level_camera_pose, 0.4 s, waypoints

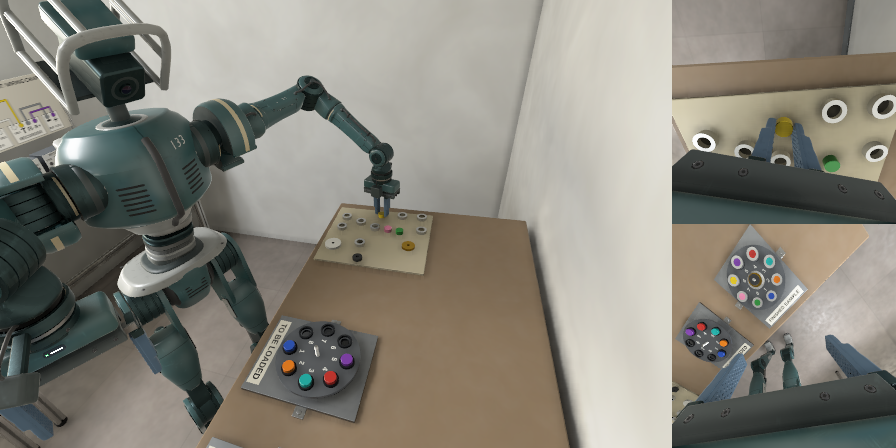R -317 377 229, 0 100 0, -78 0 -62, 110. L 102 647 1005, 0 100 0, 82 0 -57, 23. Base. Camera 1542, -5 56 82, 100 9 0
R421594307500600500422500438110 L526662501500600500582500443023 B500500500

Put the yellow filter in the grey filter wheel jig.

L523649493500600500583500444017
